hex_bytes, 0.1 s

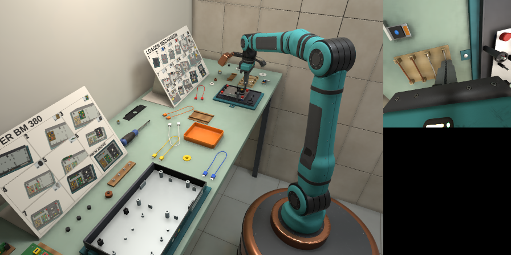R 296 744 1433, 0 100 0, -44 0 -90, 2. Base. Camera 1613, 0 59 81, 100 0 0

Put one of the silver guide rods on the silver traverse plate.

7FB8037E8800800800FFF800800800
